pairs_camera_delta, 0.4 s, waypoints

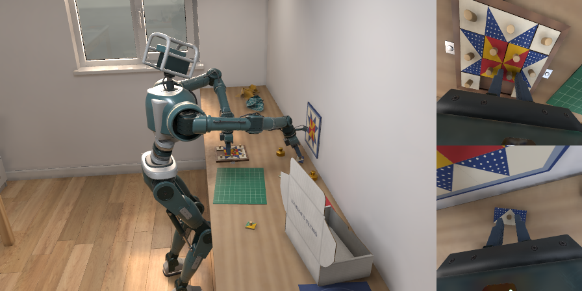R 443 42 2126, 43 80 41, 7 43 -90, 24. L 57 34 2207, 3 90 43, 11 42 -90, 25. Base. Camera 1026, -3 -90 -44

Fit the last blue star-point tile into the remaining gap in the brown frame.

R: position x=+10 y=+17 z=+10 grip=-24 | L: position x=-1 y=-17 z=-7 rotation rx=+0.0 ry=+0.5 rz=+0.2 | base forward=+0 left=+0 turn_left=+0.0
